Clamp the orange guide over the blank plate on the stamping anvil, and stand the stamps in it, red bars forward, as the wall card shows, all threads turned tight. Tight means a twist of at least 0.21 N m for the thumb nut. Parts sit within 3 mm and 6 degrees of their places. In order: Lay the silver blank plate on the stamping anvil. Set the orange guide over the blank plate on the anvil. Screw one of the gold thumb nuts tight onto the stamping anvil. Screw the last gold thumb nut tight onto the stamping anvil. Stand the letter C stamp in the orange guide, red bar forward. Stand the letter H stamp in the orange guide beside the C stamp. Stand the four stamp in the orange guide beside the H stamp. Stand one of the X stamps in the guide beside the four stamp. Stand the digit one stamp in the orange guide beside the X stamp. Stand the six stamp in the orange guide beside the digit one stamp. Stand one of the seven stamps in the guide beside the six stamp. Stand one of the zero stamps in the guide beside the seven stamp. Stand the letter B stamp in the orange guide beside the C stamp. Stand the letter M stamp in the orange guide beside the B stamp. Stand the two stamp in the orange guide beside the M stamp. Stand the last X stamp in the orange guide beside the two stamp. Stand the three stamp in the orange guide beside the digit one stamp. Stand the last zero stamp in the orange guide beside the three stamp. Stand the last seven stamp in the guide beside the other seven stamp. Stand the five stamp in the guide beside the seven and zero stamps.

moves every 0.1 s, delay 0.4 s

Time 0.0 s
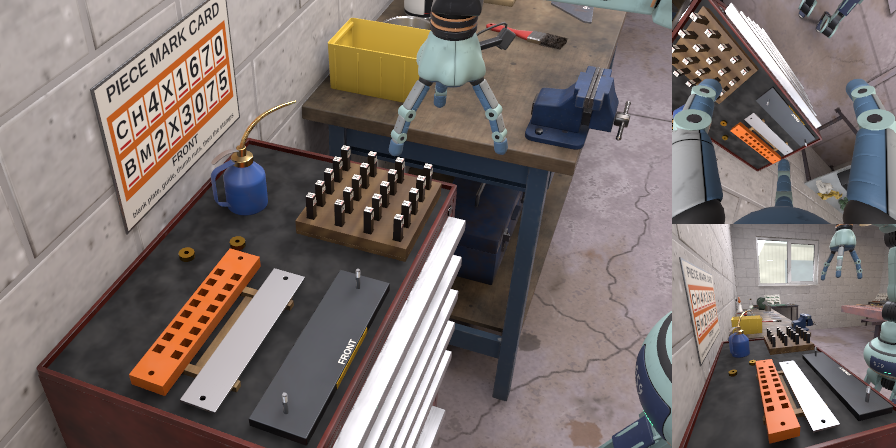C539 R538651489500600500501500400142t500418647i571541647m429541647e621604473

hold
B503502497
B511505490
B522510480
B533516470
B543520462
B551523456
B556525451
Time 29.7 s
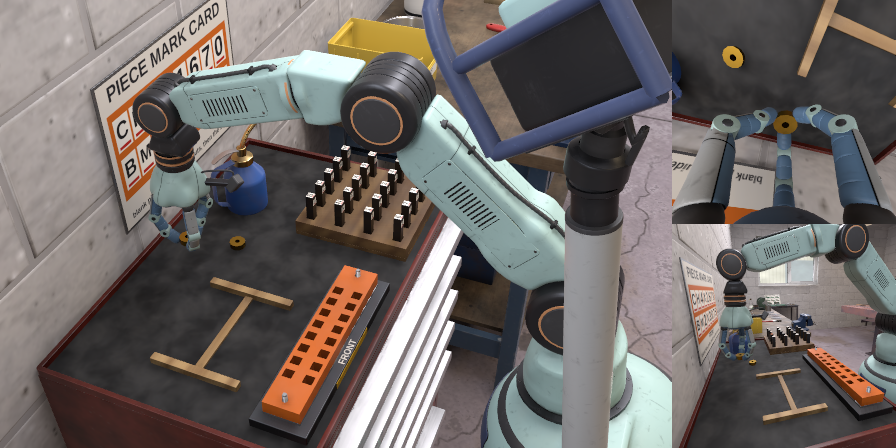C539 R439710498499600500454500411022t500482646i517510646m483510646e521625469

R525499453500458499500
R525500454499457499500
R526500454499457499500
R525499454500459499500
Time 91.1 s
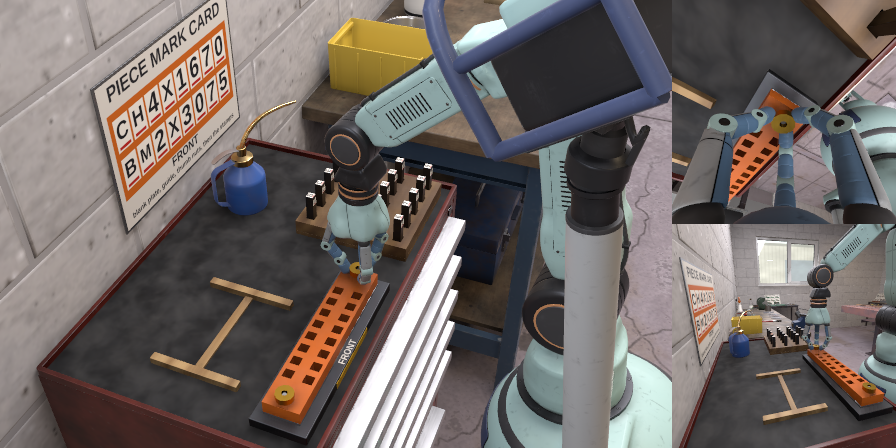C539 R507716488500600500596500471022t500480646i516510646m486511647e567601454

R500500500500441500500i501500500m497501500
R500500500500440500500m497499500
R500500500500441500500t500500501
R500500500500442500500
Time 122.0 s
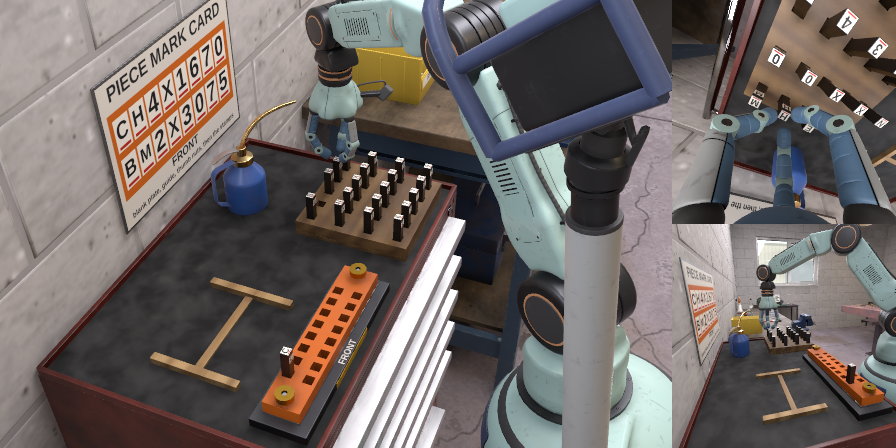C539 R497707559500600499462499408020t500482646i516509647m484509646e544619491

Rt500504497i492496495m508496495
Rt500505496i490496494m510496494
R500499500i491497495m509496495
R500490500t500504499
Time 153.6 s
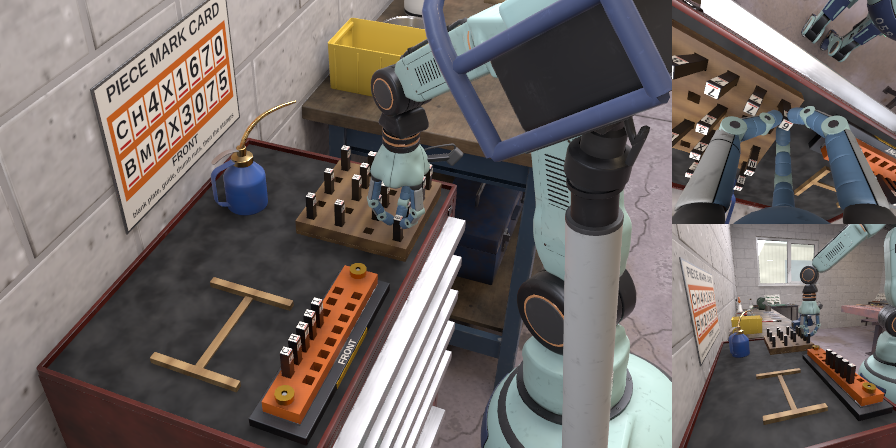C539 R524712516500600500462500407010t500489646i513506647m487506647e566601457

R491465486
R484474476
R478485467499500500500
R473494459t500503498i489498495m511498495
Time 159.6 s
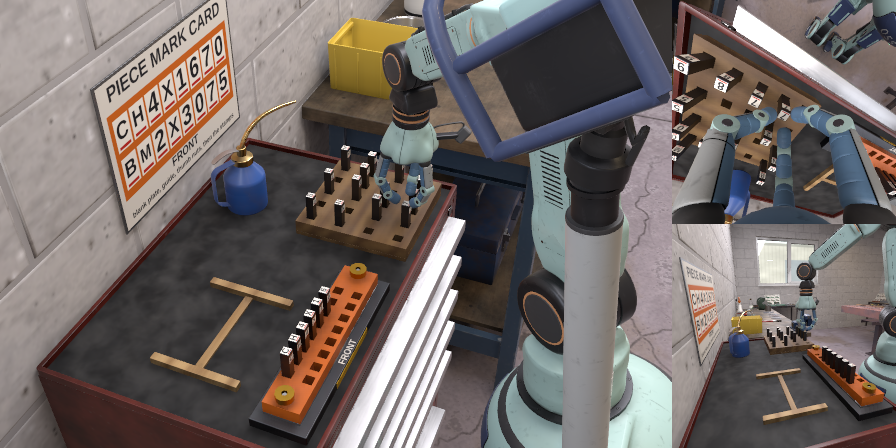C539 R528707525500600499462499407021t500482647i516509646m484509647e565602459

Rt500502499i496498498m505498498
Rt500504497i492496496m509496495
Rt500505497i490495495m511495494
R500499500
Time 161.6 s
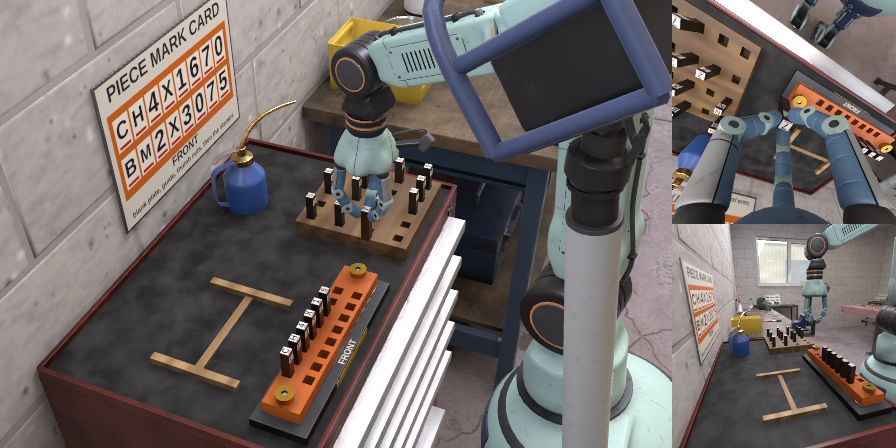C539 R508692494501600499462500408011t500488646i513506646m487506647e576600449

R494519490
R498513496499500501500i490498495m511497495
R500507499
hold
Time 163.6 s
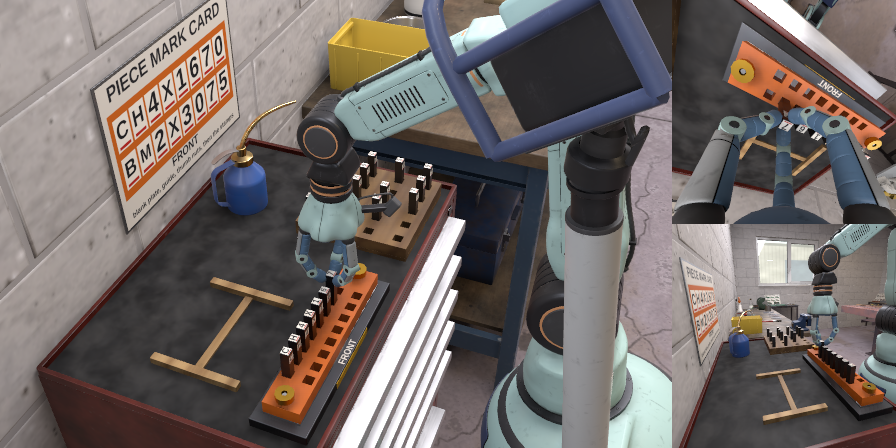C539 R497706474498600495465495406011t500489646i513507646m488506647e570601453

hold
Rt500502499i492498497m508498497
R500500500500499500500t500501500i497499499m503499499
Rt500499500i501501500m499501500
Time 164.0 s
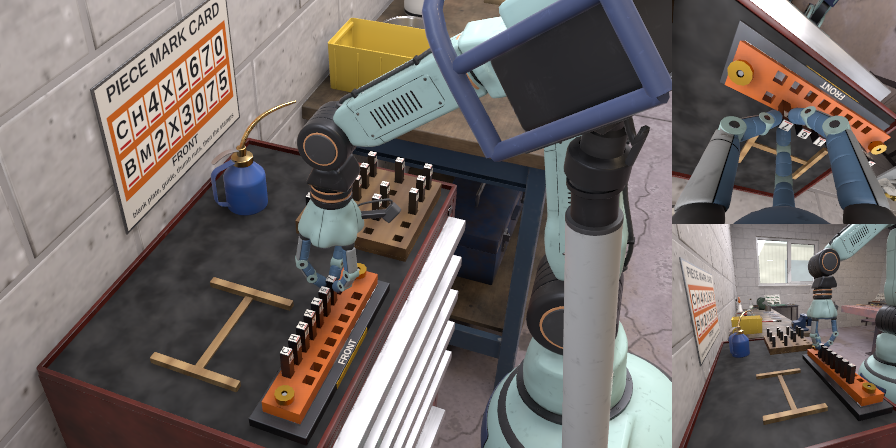C539 R496708474498600495465495406011t500489646i513507646m488507647e568601453

R500498500500501500500t500497500i503502500m497502500
R500492501t500496500i503502500
R501486504
R503487514t500497500i501500500
R504491525t500497500
R507496537i499500500
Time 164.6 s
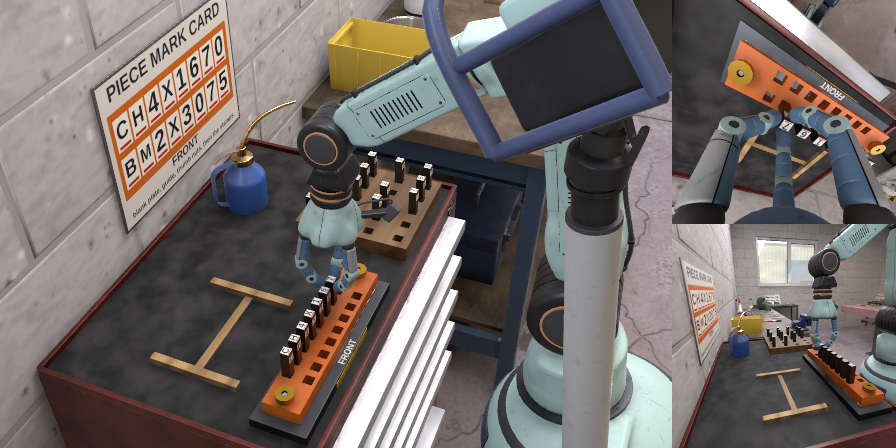C539 R496707474498600495465495406014t500488646i515508647m486507647e569601453

R508499546501500500500
R509501550502501499500
R510501552
R510501552502501499500
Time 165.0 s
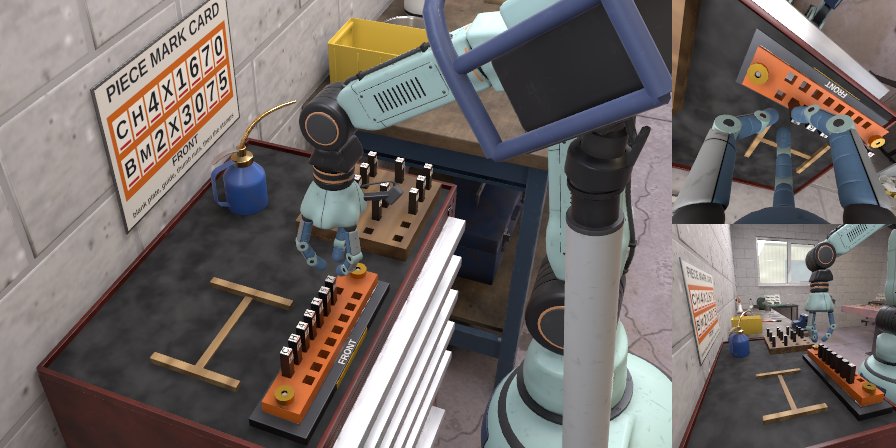C539 R498702482498600495465494407020t500483646i516509647m484509647e569601453

R510501551
R510501551502501499500
R510501552
R509501551502501499500
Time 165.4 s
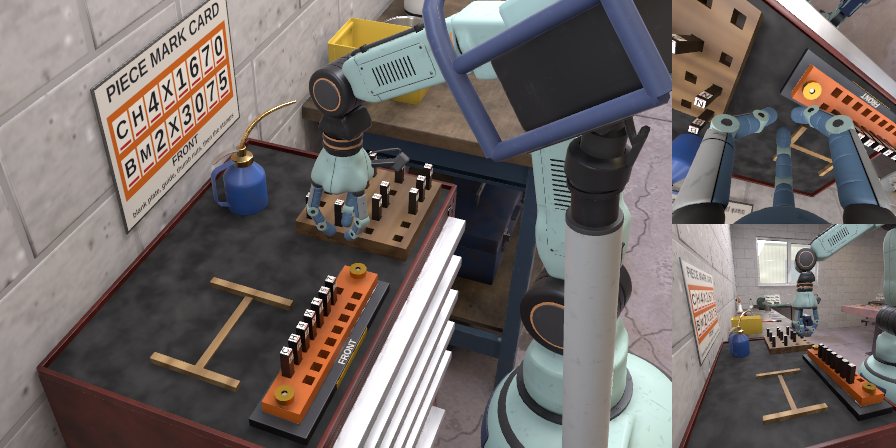C539 R501702501498600495464495407020t500482646i516509647m484509647e564602457

R509501552
R509501549502500499500
R508502546
R507505538
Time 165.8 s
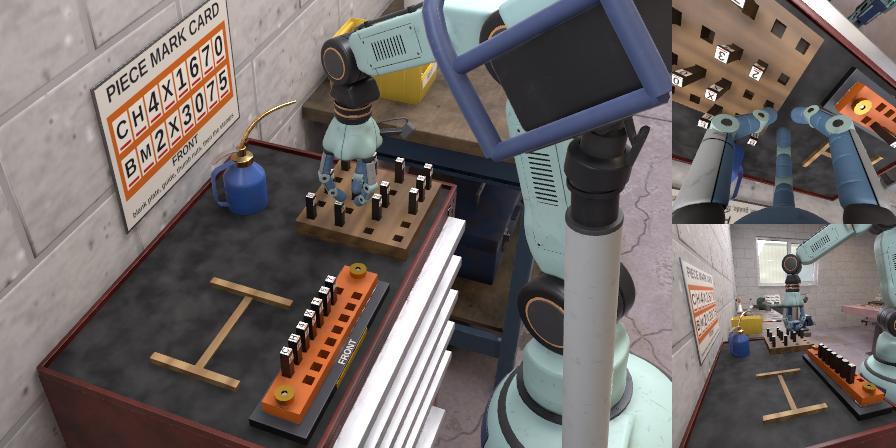C539 R505702523499600497463496407020t500482646i515509647m484509647e558604466

R505508529
R503509518
R502509508501501500500
R501506502
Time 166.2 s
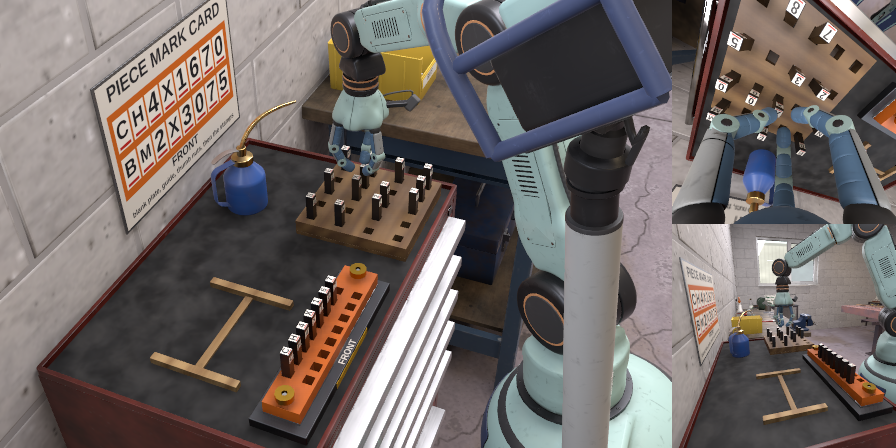C539 R508703545500600498462498407020t500482646i515509647m484509647e552609478

R500502500501500500500
hold
hold
R500500500
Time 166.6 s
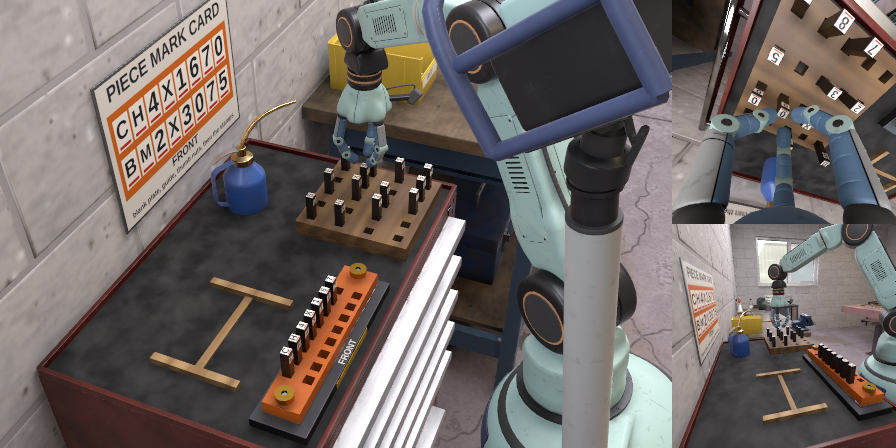C539 R510706554500600498462498407020t500482646i515509647m484509647e550613485

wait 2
R500506500t500504501i496497500m505498500
R500511499
R500511499t500504501i495497500m505497500
R500508500t500506500i497499500
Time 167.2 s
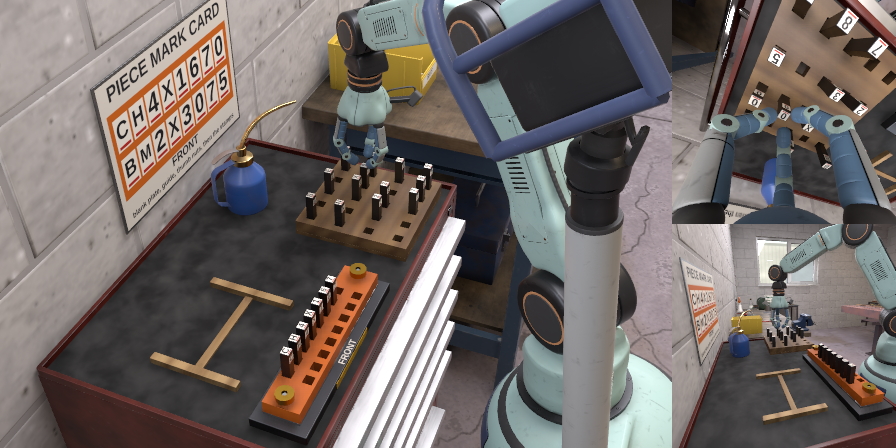C539 R510707554500600499462499407020t500482646i515509647m484509647e550613485

R500506500t500503499i495498498m505498498
Rt500505497i491496495m510496495
Rt500504496i489495493m512495493
R500499500i489496494
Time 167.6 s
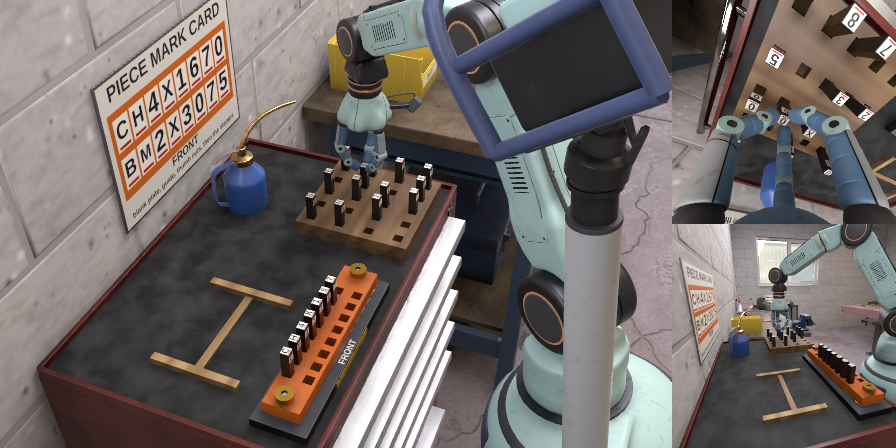C539 R510710554500600499462499407014t500485647i514507647m487507648e550613485

R500490500t500504498i490497495m511497495
R500478500
R499466498
R498459493
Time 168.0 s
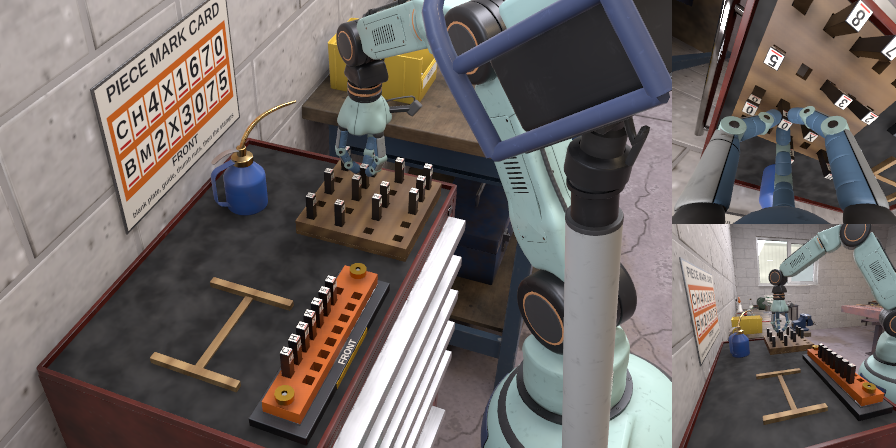C539 R510712554500600499462499407011t500488646i513506647m487506647e550614486

R496465480
R494475466
R492487454
R492496448
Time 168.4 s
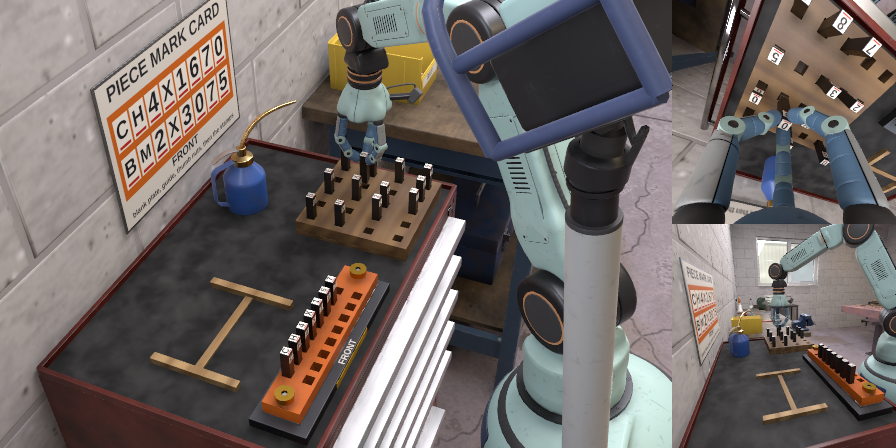C539 R510703553500600499462499407011t500488646i513506646m487506647e551612483

R491499445499500500500
R491500444i490498496m512498495
R491500445498499501500
R491500446
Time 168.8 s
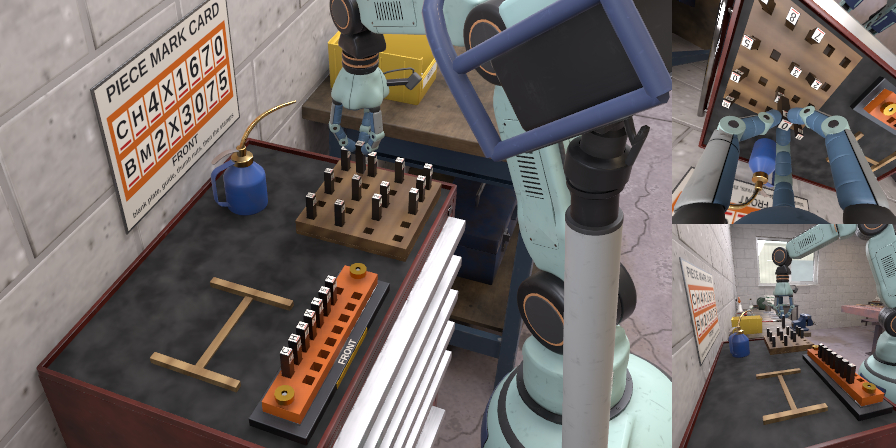C539 R507692540500600500462500407011t500488646i513506646m487506647e556606472

R490500446t500503499i489498495
R490500445
R491501446498500500500t500502499m512497494
R492503450
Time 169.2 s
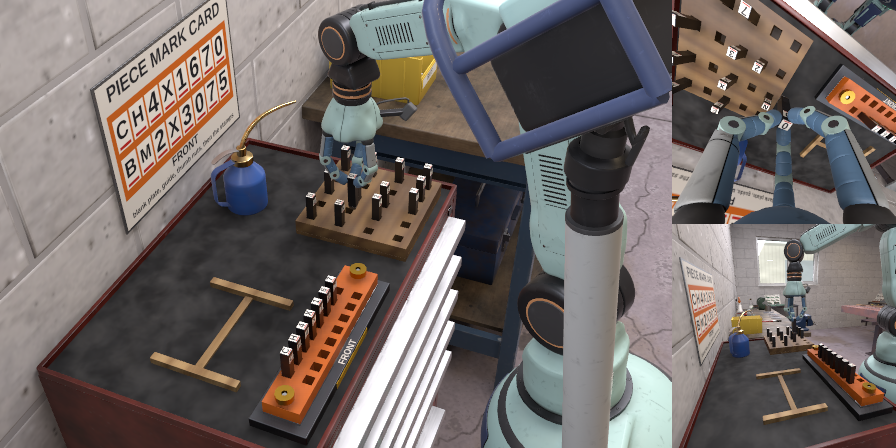C539 R504692513499600499463499407011t500488646i513506647m488507647e565601456

R493512461
R495519475
R497519488
R499513496m512498494
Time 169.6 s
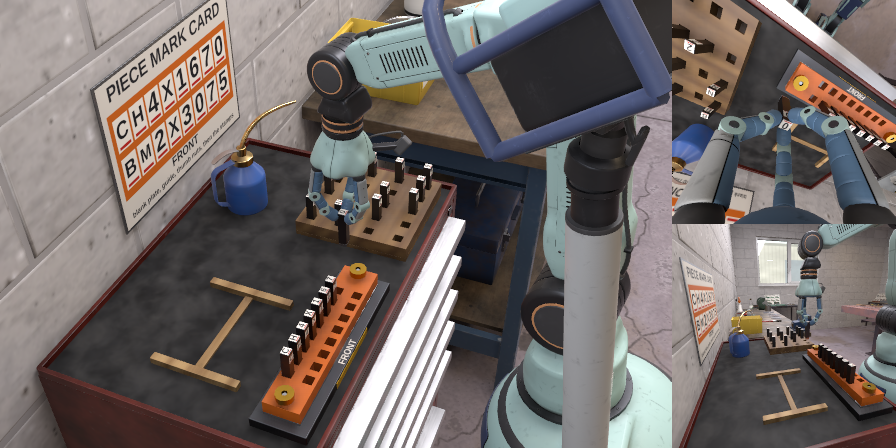C539 R501692492499600499463499407011t500488646i513507647m488507647e572600452

R500507500t500502499
Ri488498495
R500500500
hold
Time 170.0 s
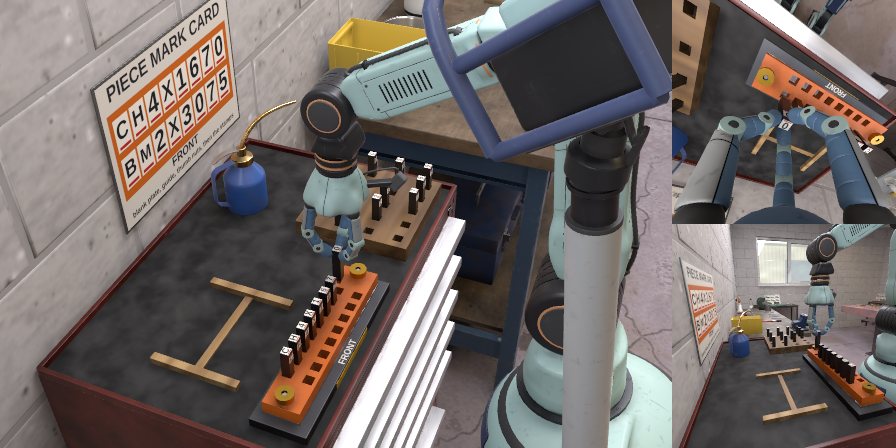C539 R499698480500600498463498407011t500488646i513507647m488507647e573600452

hold
R500502500498500500500
R500504501496501500500
R499508501
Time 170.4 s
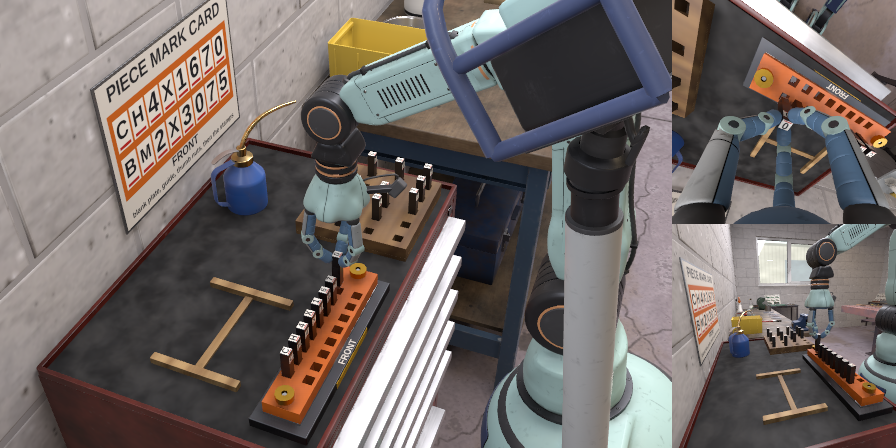C539 R499700480499600498463497407011t500488646i513507647m488507647e572600452

R500510500
R500511499
R500511500t500501500
R500509500
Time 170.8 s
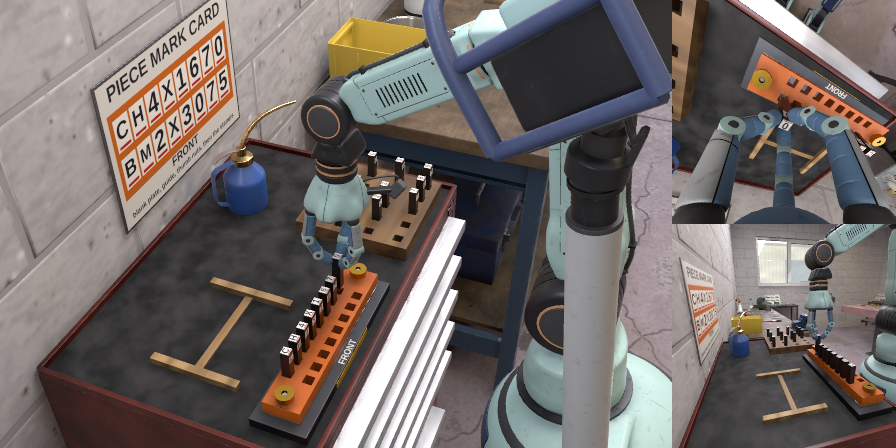C539 R499702480499600494462494408011t500488646i513507647m488507647e570601453

R500506500
R500503500
hold
hold
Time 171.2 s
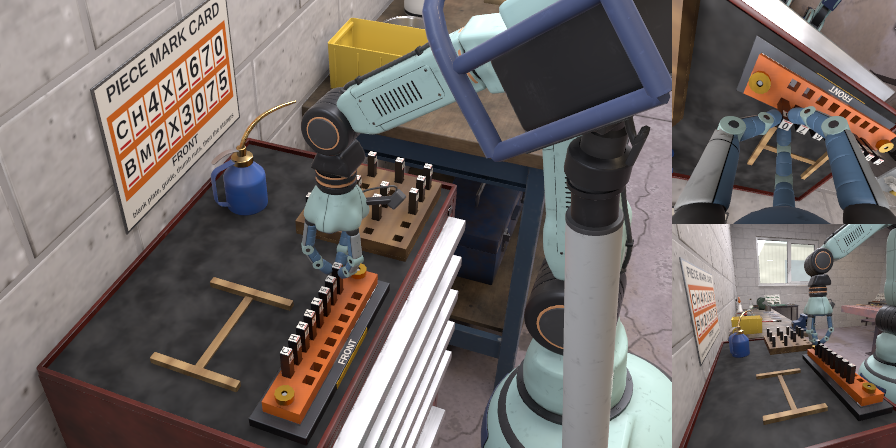C539 R499707480499600494462494408011t500488646i513507647m488507647e568601454

R500500500500499500500i494499498m506499498
Rt500501500i499500500m501500500
Rt500498500i502501500m498501500
R500499500500501500500t500495500i504502500m497502500
R500492501
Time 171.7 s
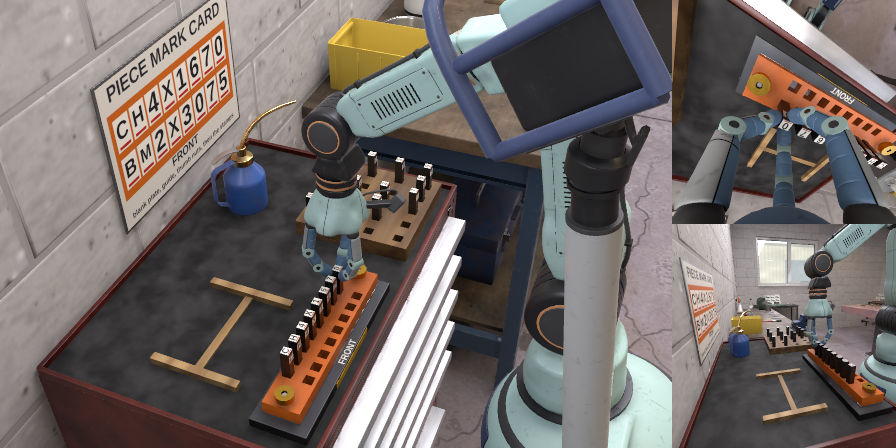C539 R499708480499600494462494408011t500488646i513507647m488507647e568601454

R499485505m498502500
R496487517t500498500i500501500
R493493531501500500500
R490498543
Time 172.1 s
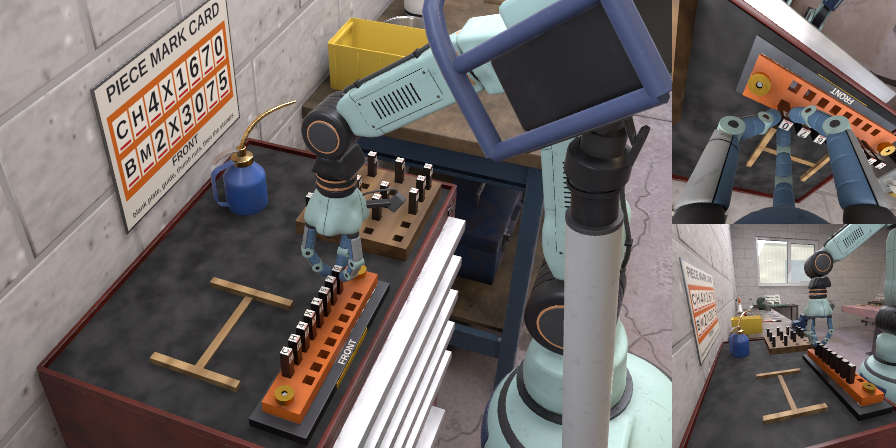C539 R499707480499600494462494408017t500485646i515508647m485508647e568601454

R488500551502500500500
R488501555503500500500
R488501554503500499500
R488501553503500499500
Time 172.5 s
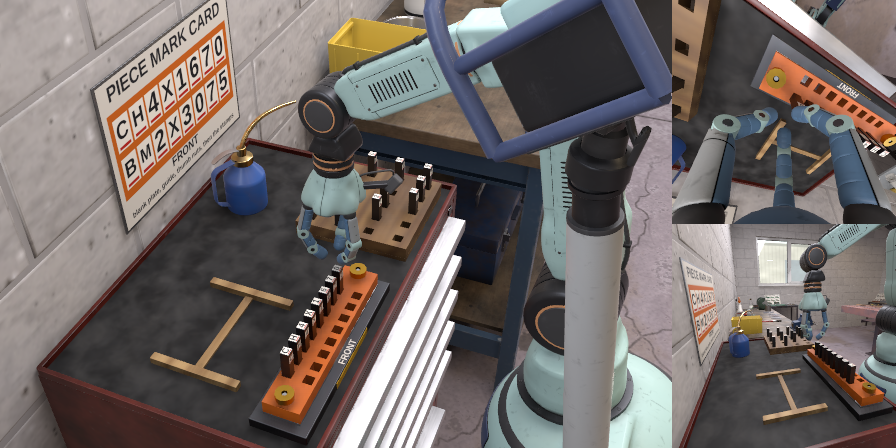C539 R497702487499600494462494408021t500483646i517509647m484509647e566601455

R488502550
R490505543502500501500
R492508534
R495510521502500500500
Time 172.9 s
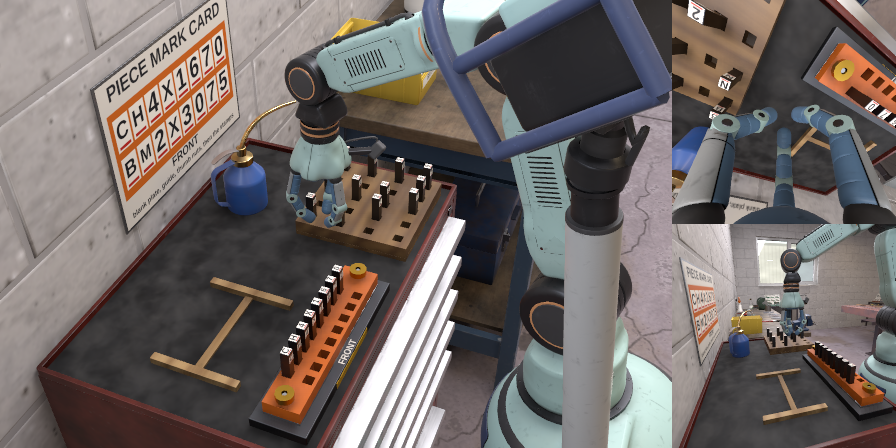C539 R491702510500600497462497408021t500482646i516509647m484510647e555605464

R498510509
R499506503
hold
hold
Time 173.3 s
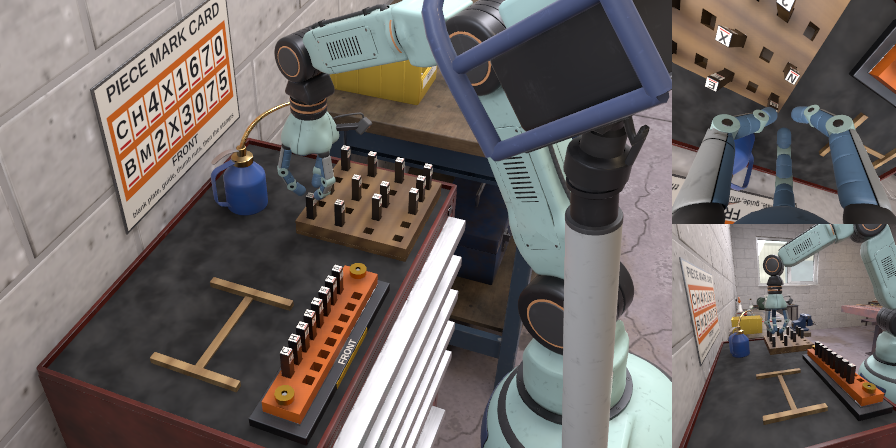C539 R486704529500600498462498408021t500482646i516509647m484510647e546611475

hold
hold
R499506500t500505500i495497499m505497499
R499511500
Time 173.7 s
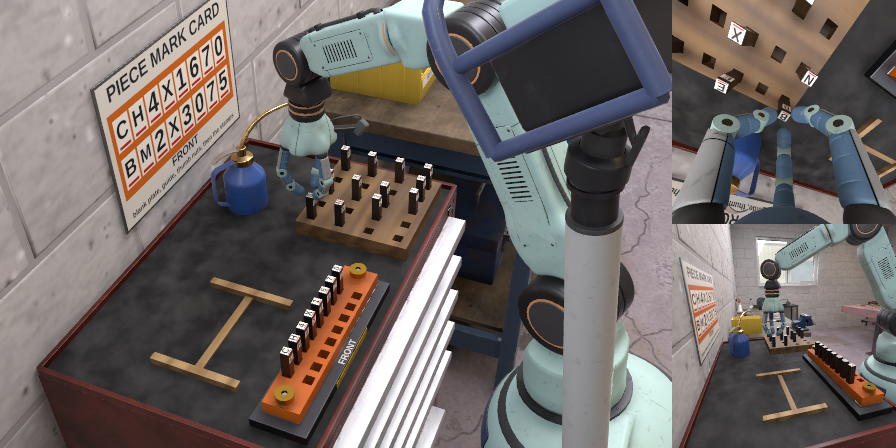C539 R486707532500600500462500408021t500482646i516509647m484510647e544612476

R499512500
R500508500t500505500i498499500m502499500
R500505499t500502499i496499498m504498498
Rt500504498i492496496m508496496
R500501500t500504497i490495495m510495495
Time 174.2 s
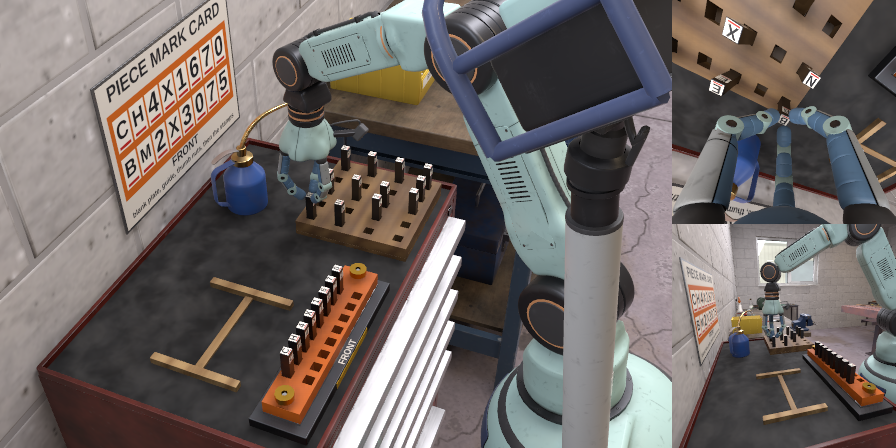C539 R486710532500600500462500408014t500486647i513507647m487507647e544612477

R500499500i491496496m509496496
R500491500
R500480500
R500466500
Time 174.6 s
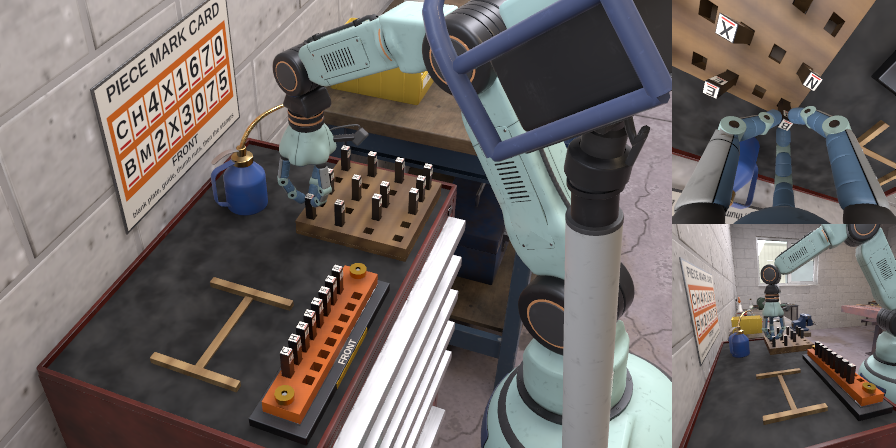C539 R485712531500600500462500408011t500488646i513506646m487506646e543613477

R500457498m509497496
R501457489
R500463478
R500477464
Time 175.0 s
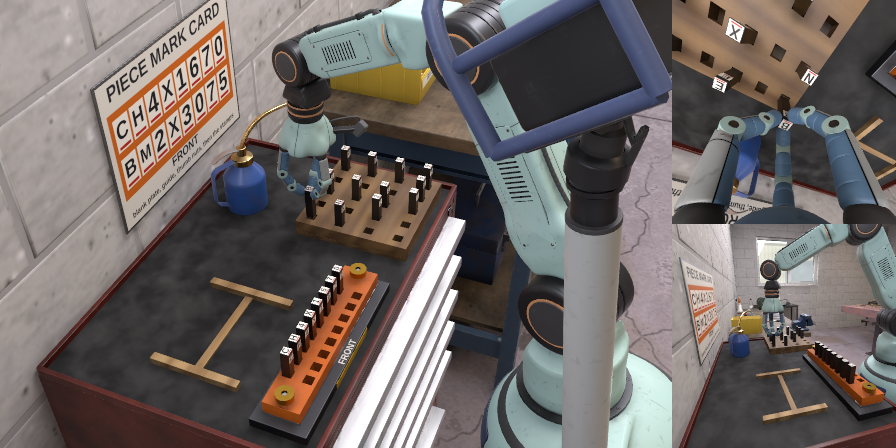C539 R486706531500600500462500408011t500489646i513506646m487506646e544612476

R501490453
R501497448499500500500
R501499447
R501500445
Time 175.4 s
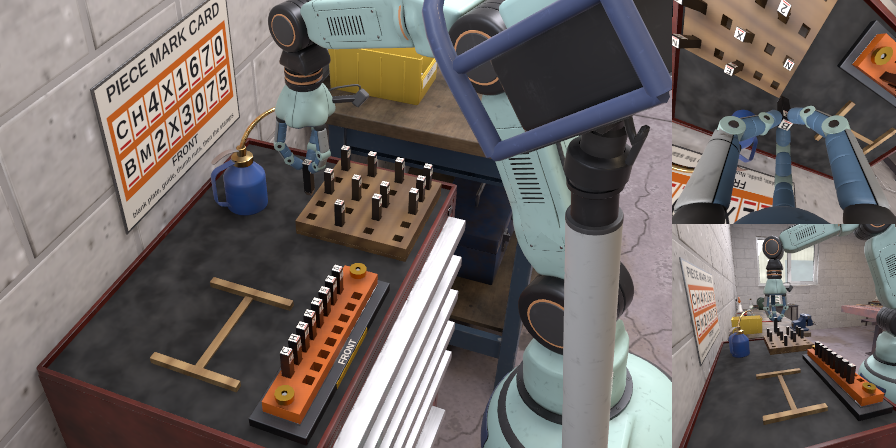C539 R486689525500600500462500408011t500489646i513506646m487506646e549608470

R500500445498499500500
R500500445
R501500446
R501500446
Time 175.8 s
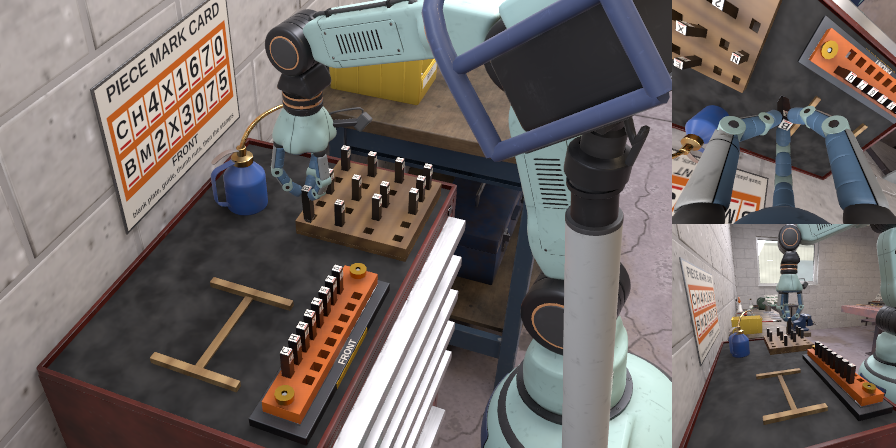C539 R487687502500600500462500408011t500489646i513506646m487506646e558603460

R501500446t500503499i490498496m509498496
R500500445t500502499
R500500445498500500500
R500500445i490498495
